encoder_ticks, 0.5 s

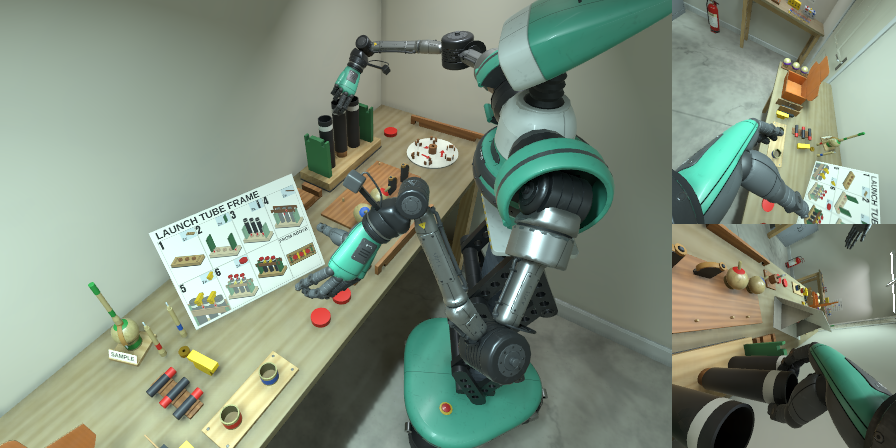R joints 69 73 -75 51 -45 74 47, 501 -546 248, 53 -3 -85, 2 100 -2, 44, tips 15 15 124, 24 74 125, 7 74 125, -10 43 56, -22 42 51. L joints 21 43 15 135 37 -111 120, 440 340 452, 72 -43 -54, -21 -88 42, 96, tips 15 12 123, 21 -106 124, 4 -106 125, -13 -107 122, -28 -104 102. Torso joints 437. Base. Camera 300 863 1057, 12 -71 -70, -99 -11 -6
2833,2875,1194,2623,1541,2892,2578,44,15,15,124,24,74,125,7,74,125,-10,43,56,-22,42,51,2284,2540,2217,3589,2467,786,3409,96,15,12,123,21,-106,124,4,-106,125,-13,-107,122,-28,-104,102,437,0,0,2048

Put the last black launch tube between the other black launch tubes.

2813,2868,1194,2614,1553,2881,2560,29,17,27,122,24,68,124,7,68,124,-10,42,56,-21,42,51,2284,2540,2217,3589,2467,786,3409,96,15,12,123,21,-106,124,4,-106,125,-13,-107,122,-28,-104,102,437,0,0,2048
